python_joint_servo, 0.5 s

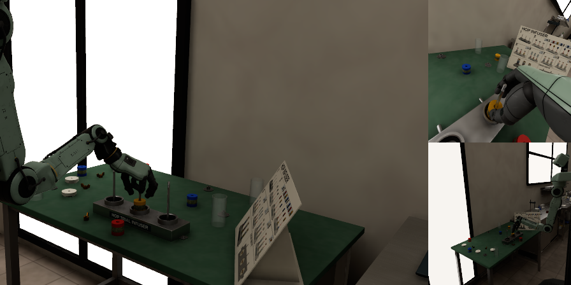R joints 7 5 102 -32 -78 79, 606 -164 118, 35 3 -94, 16 -99 2, 41, tips 20 25 149, 31 84 150, 9 85 150, -13 52 67. Torso joints 766. Base. Camera -797 -800 660, 94 25 -23, 27 -96 5
arm.servo_j([0.129, 0.091, 1.776, -0.555, -1.360, 1.377])
arm.gripper.move(0.041)
arm.move_thumb(0.020, 0.025, 0.149)
arm.move_index(0.031, 0.084, 0.150)
arm.move_middle(0.009, 0.085, 0.150)
arm.move_ring(-0.013, 0.052, 0.067)
torso.move(0.766)
base.move(0.000, 0.000, 0.000)

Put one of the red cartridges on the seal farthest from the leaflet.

arm.servo_j([0.104, 0.056, 1.964, -0.579, -1.525, 1.364])
arm.gripper.move(0.074)
arm.move_thumb(0.019, 0.010, 0.149)
arm.move_index(0.031, 0.102, 0.150)
arm.move_middle(0.009, 0.102, 0.150)
arm.move_ring(-0.013, 0.048, 0.079)
